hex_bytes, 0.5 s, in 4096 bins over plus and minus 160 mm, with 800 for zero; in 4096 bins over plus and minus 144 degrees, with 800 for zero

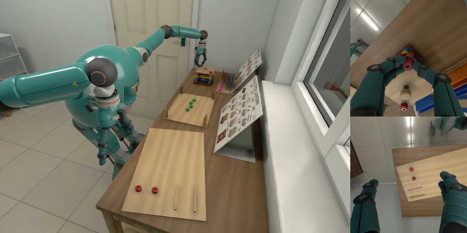R -173 415 443, 0 100 0, 31 0 95, 126, tips 0 -75 146, 12 74 147, -12 74 147. L 227 544 1556, 1 100 0, 88 -1 48, 14, tips 0 16 145, 12 -15 146, -12 -15 146. Base. Camera 666, 2 57 82, 100 -3 0

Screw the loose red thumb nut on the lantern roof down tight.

8008008008008008000008008008008008008008008008007F97FC8138047FF8D6FFF8008008008008008008007F3809800800800
